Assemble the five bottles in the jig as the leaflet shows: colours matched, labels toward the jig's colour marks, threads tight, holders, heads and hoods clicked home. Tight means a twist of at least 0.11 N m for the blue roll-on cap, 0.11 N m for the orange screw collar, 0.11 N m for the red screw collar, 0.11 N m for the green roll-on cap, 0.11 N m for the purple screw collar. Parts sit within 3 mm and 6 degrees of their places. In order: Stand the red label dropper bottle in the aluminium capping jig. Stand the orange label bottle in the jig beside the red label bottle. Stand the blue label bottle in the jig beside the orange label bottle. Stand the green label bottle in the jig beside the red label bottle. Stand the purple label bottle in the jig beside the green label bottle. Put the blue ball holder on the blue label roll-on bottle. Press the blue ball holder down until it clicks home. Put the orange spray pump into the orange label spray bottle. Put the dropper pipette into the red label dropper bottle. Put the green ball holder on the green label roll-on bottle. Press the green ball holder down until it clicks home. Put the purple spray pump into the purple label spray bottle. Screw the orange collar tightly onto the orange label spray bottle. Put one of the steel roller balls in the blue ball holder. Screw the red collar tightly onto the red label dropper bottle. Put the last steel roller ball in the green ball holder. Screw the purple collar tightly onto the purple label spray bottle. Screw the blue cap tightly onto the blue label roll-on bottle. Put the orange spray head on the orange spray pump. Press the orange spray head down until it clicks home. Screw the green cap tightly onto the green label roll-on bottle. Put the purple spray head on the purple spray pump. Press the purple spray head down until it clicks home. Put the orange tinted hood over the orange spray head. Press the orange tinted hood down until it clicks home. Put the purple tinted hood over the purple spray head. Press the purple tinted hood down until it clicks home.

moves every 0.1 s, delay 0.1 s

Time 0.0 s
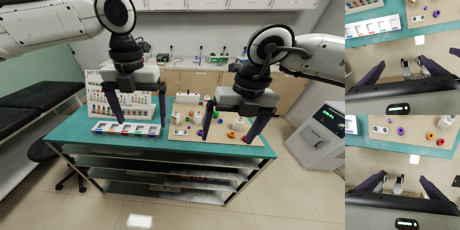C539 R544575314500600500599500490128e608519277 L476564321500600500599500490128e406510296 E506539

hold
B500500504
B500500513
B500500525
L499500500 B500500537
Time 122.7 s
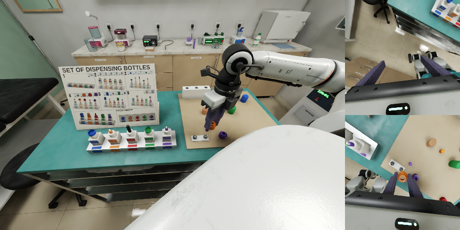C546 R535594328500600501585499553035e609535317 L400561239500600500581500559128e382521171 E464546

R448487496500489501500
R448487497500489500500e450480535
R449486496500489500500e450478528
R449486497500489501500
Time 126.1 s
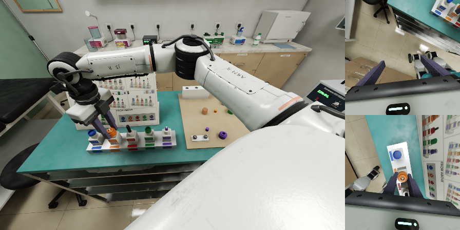C546 R437598321500600500528500596035e512528330 L399561239500600500581500559128e382521172 E464546

hold
R500503500500514500500
R500503500500530500500
R500503500500541500500e499495499
R500503500500548500500
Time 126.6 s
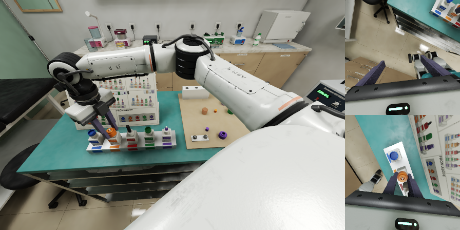C546 R437598321500600500555500584035e512527330 L399561239500600500581500559128e382521171 E464546

R500503500500551500500
R500503500499551500500
R500503500499551500500
R500503500500552500500
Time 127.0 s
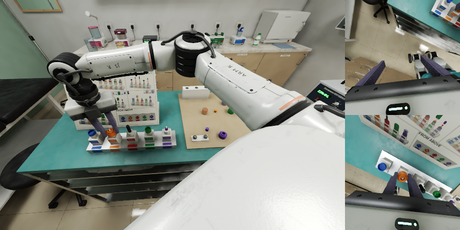C546 R437598321500600500599500513035e512526330 L399561239500600500581500559128e382521171 E464546

R500503499500552500500
R500502500500551500500
R500502500499551501500
R499502500500552501500e500494499
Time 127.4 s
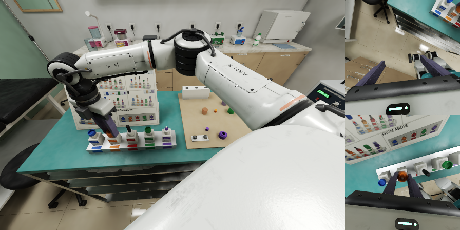C546 R438598321500600500586500448035e512525329 L400561239500600500581500559128e382521171 E464546

R499502500500552500500
R499502500500552500500
R500502500500552501500
R500502500500551501500
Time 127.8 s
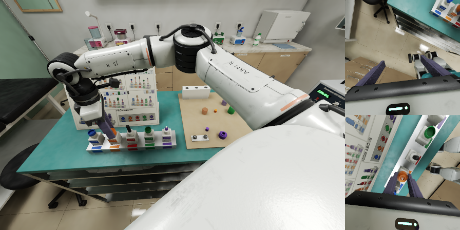C546 R438598321500600500524500403035e512522329 L400561239500600500581500559128e382521171 E464546

R499502500500551500500
R499502500500552500500
R499502500500552500500e498492497
R499501500500552500500
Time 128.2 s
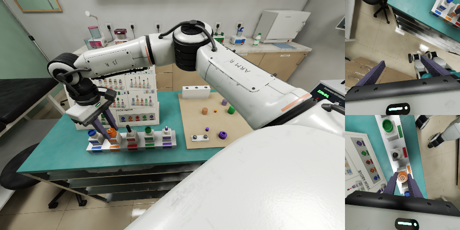C546 R437599321500600500441500419035e511520328 L399561239500600500581500559128e382521171 E464546

R500501500500551500500
R500501500500551501500
R500501500500551500500
R499501500500551500500
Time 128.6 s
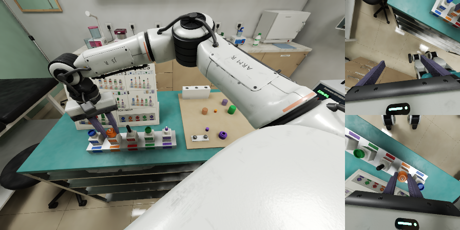C546 R438599321500600499401500484035e511517327 L400561239500600500581500559128e382521171 E464546

R499501500500551500500
R500501501500551500500
R500501501500551500500
R500501500500550500500e498490495
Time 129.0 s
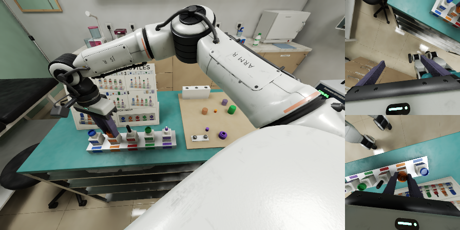C546 R437599321500600500413500550035e511514326 L400561239500600500581500559128e382521171 E464546

R500501500500544500500
R500500500500535500500
R500500500500520500500
hold
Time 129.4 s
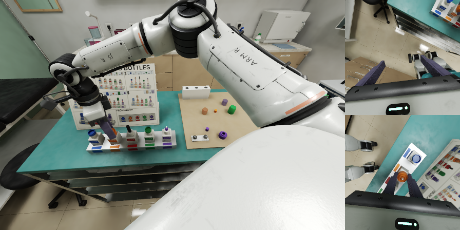C546 R438599321500600500457500590035e510511324 L400561239500600500581500559128e382521171 E464546

hold
R500500500500500500512
hold
hold
hold
